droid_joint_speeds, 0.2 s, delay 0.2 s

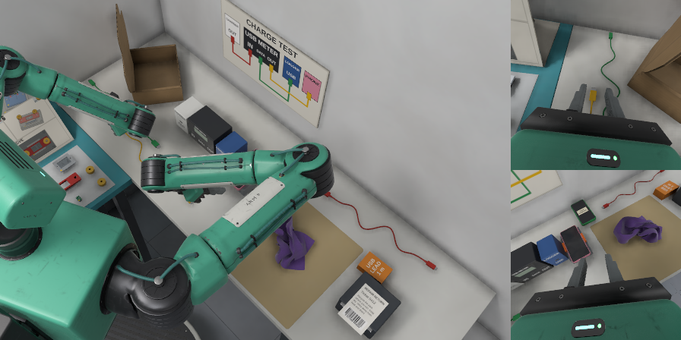R joints 90 29 -111 132 52 -115 -30, 468 -192 167, 50 -53 -69, -74 -68 -1, 36. L joints 90 19 -126 90 55 -93 -37, 649 220 61, 37 67 -64, 87 -49 -1, 36. Torso joints 685. Base. Camera -152 -484 1301, 52 15 -84, 32 -95 2

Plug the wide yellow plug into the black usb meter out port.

[0.10, -0.47, -0.04, -0.34, 0.65, 0.02, 0.63, 0.67, 0.02, 0.01, 0.01, 0.01, 0.01, -0.01, -0.01, 0.67, -0.010, 0.000, 0.000, 0.00]
